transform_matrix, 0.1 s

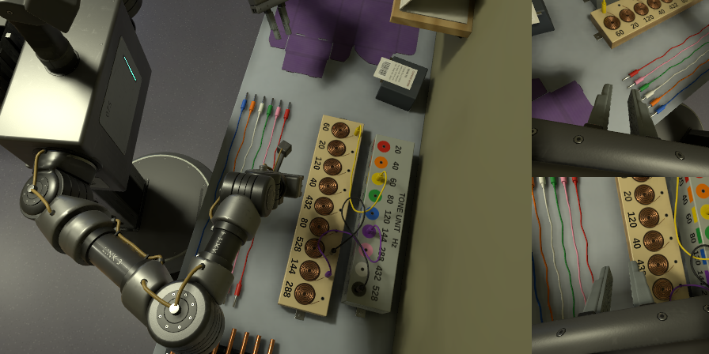R 519 -114 179, 26 45 -86, 97 -14 22, 22. L 478 300 213, 39 -55 -74, -82 -57 0, 22. Base. Camera 495 -482 1138, -3 36 -93, 100 8 0
right matrix: 0.024 0.966 0.256 0.519 0.882 -0.141 0.449 -0.114 0.470 0.215 -0.856 0.179; gripper: 0.022
left matrix: 0.425 -0.818 0.387 0.478 -0.608 -0.575 -0.548 0.300 0.671 -0.002 -0.742 0.213; gripper: 0.022
base: 0.000 0.000 0.000

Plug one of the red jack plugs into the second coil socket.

right matrix: 0.053 0.976 0.212 0.514 0.877 -0.147 0.458 -0.052 0.478 0.161 -0.863 0.162
left matrix: 0.425 -0.819 0.387 0.478 -0.607 -0.574 -0.549 0.300 0.672 -0.001 -0.741 0.213
